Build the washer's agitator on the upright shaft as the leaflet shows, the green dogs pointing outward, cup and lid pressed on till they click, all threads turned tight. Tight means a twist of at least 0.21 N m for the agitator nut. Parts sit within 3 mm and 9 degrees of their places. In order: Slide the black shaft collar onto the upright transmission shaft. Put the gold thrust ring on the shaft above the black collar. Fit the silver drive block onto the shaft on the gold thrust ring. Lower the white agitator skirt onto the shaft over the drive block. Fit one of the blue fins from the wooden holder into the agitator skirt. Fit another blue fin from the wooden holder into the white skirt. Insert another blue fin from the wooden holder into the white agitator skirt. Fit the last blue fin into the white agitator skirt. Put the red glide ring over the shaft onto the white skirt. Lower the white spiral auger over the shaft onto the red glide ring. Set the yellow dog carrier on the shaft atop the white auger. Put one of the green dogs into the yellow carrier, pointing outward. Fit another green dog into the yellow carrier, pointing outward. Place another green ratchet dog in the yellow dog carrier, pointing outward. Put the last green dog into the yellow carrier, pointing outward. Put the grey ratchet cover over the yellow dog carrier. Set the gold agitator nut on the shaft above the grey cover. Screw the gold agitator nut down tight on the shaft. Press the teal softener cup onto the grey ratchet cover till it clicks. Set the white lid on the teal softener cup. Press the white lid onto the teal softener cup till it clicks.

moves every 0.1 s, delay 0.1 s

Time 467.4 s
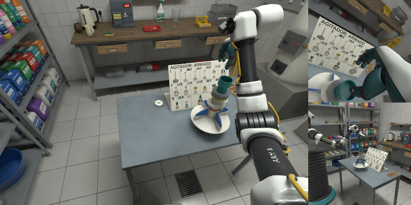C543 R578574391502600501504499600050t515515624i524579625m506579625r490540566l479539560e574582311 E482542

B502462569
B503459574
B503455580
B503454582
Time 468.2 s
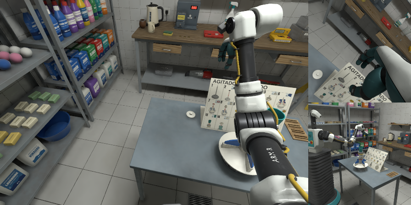C543 R577574391502600501504499600050t515515624i524579625m506579625r490540566l479539560e572582308 E482542

B503459574
B502463566
B501467559
B501472550
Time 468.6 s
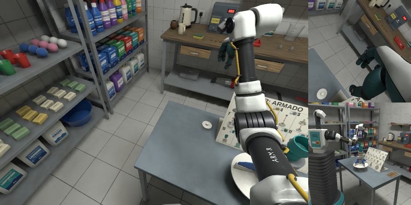C544 R577574391502600501504499600050t515515624i524579625m506579625r490540566l479539560e572582308 E482542

B501477541
B501483531
B500490519
B500496508
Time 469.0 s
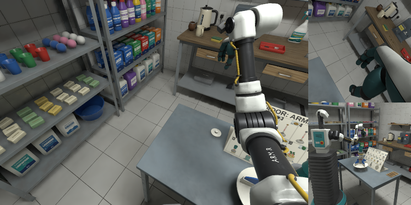C544 R577574391502600501504499600050t515515624i524579625m506579625r490540566l479539560e572582310 E482542

hold
hold
hold
hold
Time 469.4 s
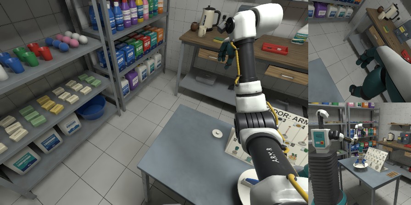C543 R577574391502600501504499600050t515515624i524579625m506579625r490540566l479539560e573582311 E482542

R502514496498510500500t500506500i500494500m500494500
R502530492496521500500i500490500m500490500
R502545488494530501500i500495500m500495500
R503550486495534501500t500504500i500495500m500495500
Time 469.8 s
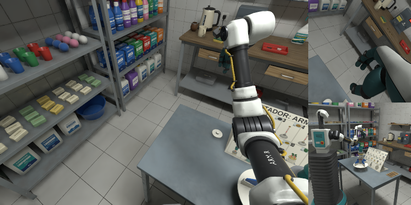C543 R578582389501600497520502598038t515520624i524572626m506572625r490540566l479539560e571585309 E482542

R504554485495536500500
R505555484496537500500t500503500
R504555484497537500500i500498500m500498500
R505555483498537499500t501510498i499495498m500495498r500500498l500501498
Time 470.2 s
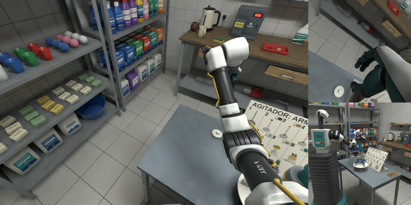C543 R580603384497600491563508577031t515523624i524569626m506569625r490540566l479539560e567597304 E482542

R504556482499536498500t500502500i500499500m500499500r499500500l500501500
R504557481500537497500t500499500i500502500m500502500r500500501l500500501
R504558481501537497500t500496501m500503501r500500501
R505559481501537496500
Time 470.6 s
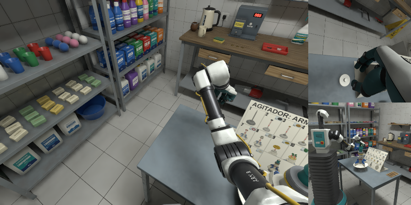C543 R581625378495600492592507539028t515526624i523568625m506568625r490540566l479539560e561606298 E482542

R506560482502536496500
R506561482503535496500
R507556483504531496500
R506547486504525496500
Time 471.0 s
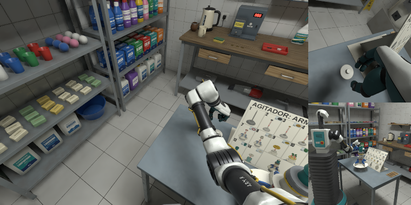C543 R584648371498600497600502494030t515524624i523569625m506569625r490540566l479539560e556611294 E482542

R504527491503515498500
R501510496
R500499498
R499498499500500500500
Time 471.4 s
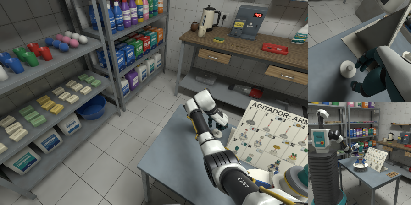C543 R585659368500600500597500476030t515524624i523569625m506569625r490540566l479539560e553612294 E482542

hold
hold
hold
hold
R510507497
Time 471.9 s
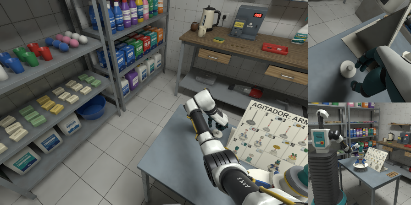C543 R585659369500600500597500476030t515524624i523569625m506569625r490540566l479539560e553612294 E482542

R520517496
R523522496500501500500
R517519498
R508517500
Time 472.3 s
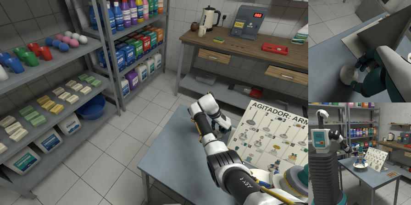C543 R592665368500600500597500475030t515524624i523569625m506569625r490540566l479539560e556612293 E482542

R503515501
R499508501
R499502499
hold
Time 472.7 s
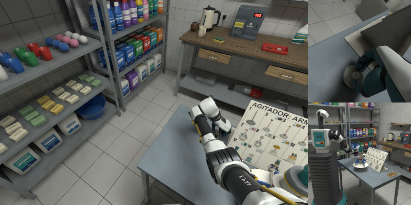C543 R593671368500600500597500475030t515524624i523569625m506569625r490540566l479539560e555610295 E482542

hold
hold
Rt500505500i500496500m500495500
hold
Rt500505500i500496500m500495500
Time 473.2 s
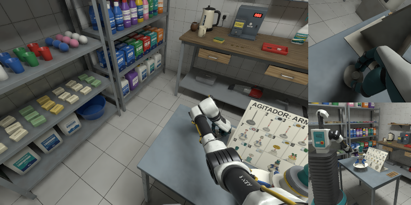C543 R593671368500600500597500475028t515525624i523568625m506568625r490540566l479539560e555611295 E482542

Rt500504500i500496500m500495500
Rt500503500i500496500m500495500
Rt500503500i500496500m500495500
Rt500504500i500496500m500495500
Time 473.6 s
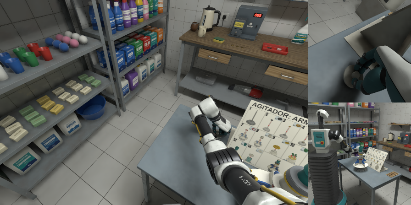C543 R593670368500600500597500475016t515531624i524563625m506561625r490540566l479539560e555611295 E482542

Ri500496500m500495500
Rt499499500i500495500m500499500
Rt500505498i500498499m500497498r500500499l500500499
Rt501512496i499497498m500495497r500500497l500500497
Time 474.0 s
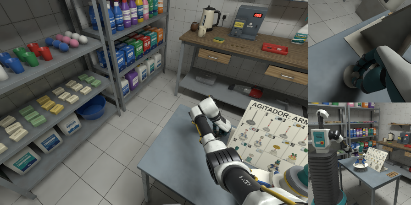C543 R593670368500600500597500475012t515532625i524559626m506558626r490540566l479539560e555611295 E482542

Rt501516495i499497498m500494497l501500497
Rt501511497m500496498r500500497
Rm499495498r500500497l501501497
Ri499495498
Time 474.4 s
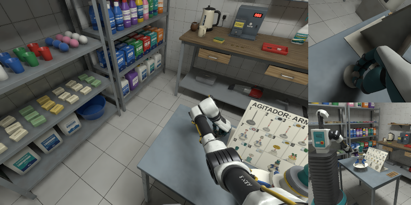C543 R593670368500600500597500475010t516534624i524560625m507557625r490540563l479539557e555611295 E482542

Rt501511497r500500497l500500498
Rr500500497l500500498
R500497499i499494499l500500498
R500492499t501512496m500494497r500501497l500501498
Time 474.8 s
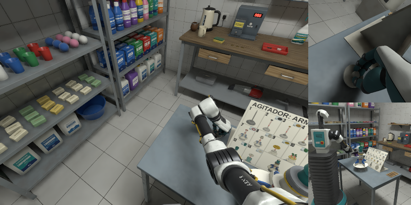C543 R593671368500600500597500475009t516534624i524560625m506557625r490540560l479540554e555611295 E482542

R500485499i499494498l500501498
R499479499
R499478499i499493497r500501499l500501499
R499484498t500513496i499493498
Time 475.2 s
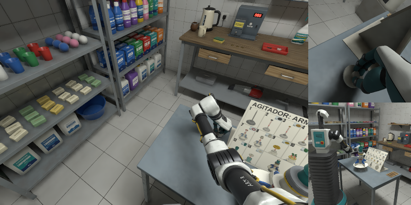C543 R593667368500600500597500475009t516534624i524560625m506557625r490541557l478541552e556611294 E482542

R500492498
Rr499502499
hold
Rt501514495m500493497
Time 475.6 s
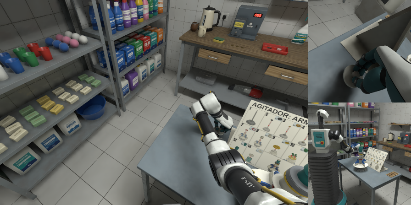C543 R593663368500600500597500475009t515534624i524559625m506557625r490543556l478542551e557611294 E482542

hold
R499494499
R495478501500498500500
R491460503500496500500
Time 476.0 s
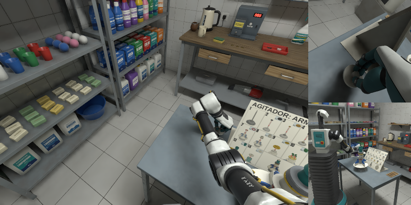C543 R593662368500600500597500475009t516534624i524560625m506557625r490543556l478542551e557611294 E482542

R489445505500493499500
R489440505500490498500
R492438508500486498500
R496438511500482498500
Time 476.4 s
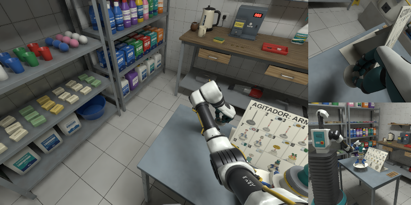C543 R590643370501600500599499485009t516534624i524560625m506557625r490543556l478542551e558610294 E482542

R500439513500479499500
R502439514500477499500
R503439514500476499500
R503439513500476499500t502513496i498491497m499495498
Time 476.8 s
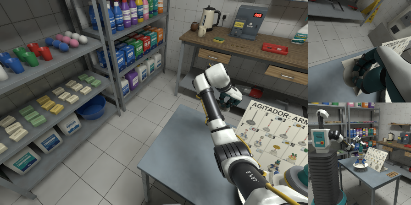C543 R590620376503600500599497513007t515535623i524560626m506555624r490543556l478542551e561606298 E482542

R503439512500475500500t502513496i498489496
R504438512500475500500
R505438511500475500500t502511497i498490497m500498499
R504438511501474501500t502509498i498492497m501499500
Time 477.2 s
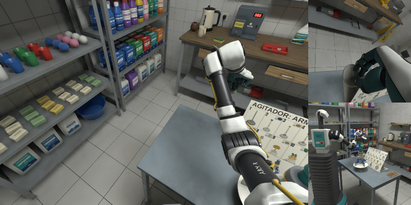C543 R591598381503600501590497544006t515535624i525560625m505554624r490543556l478542551e566598303 E482542

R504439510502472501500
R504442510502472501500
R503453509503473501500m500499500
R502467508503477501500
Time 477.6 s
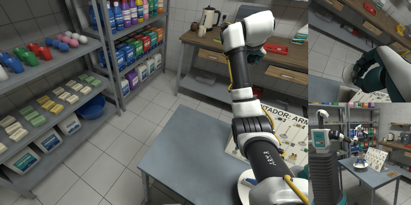C543 R593576386501600503569497573007t515535624i524560625m506554625r490543556l478542551e571586309 E482542

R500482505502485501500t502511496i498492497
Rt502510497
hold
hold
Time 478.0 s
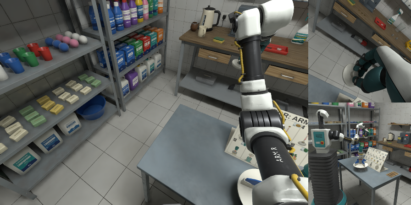C543 R593570388499600505555496584007t515535624i524560625m506554625r490543556l478542551e575580310 E482542

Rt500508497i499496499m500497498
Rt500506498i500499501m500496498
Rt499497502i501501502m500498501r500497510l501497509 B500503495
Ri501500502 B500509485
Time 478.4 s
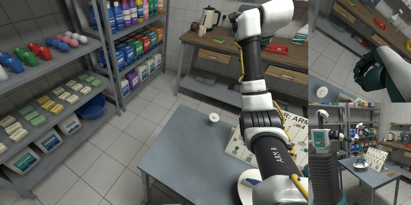C543 R593570388499600505555496583000t516544622i523554624m506552624r490543556l478541551e575580310 E482542

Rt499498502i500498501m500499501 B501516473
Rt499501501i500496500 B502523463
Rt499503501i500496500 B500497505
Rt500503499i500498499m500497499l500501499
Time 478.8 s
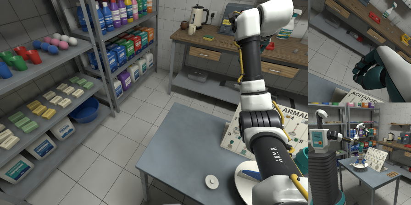C543 R593570387499600505555496583000t515541624i524552626m506551625r490540566l479539560e574580311 E482542

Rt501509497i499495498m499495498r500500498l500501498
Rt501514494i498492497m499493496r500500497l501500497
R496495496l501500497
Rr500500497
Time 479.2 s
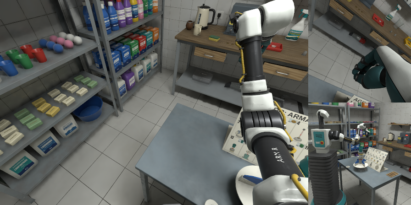C544 R594571388498600505555497583000t515543624i524551625m506550625r490540564l479539558e573580309 E482542

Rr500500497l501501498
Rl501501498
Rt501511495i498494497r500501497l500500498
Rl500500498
